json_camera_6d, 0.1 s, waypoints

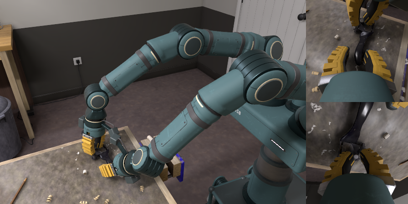R -207 159 876, -14 89 42, -41 34 -85, 16. L -130 204 810, -61 24 76, 70 -29 65, 38. Camera 634, -1 -85 -53
{"right": {"position": [-0.207, 0.159, 0.876], "rotation": [0.899, 0.295, -0.323, -0.414, 0.336, -0.846], "gripper": 0.016}, "left": {"position": [-0.130, 0.204, 0.810], "rotation": [-0.376, -0.927, -0.006, 0.701, -0.288, 0.653], "gripper": 0.038}}

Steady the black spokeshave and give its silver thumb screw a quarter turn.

{"right": {"position": [-0.191, 0.117, 0.861], "rotation": [0.896, 0.301, -0.327, -0.420, 0.334, -0.844], "gripper": 0.015}, "left": {"position": [-0.104, 0.189, 0.784], "rotation": [-0.375, -0.927, -0.016, 0.695, -0.292, 0.657], "gripper": 0.036}}
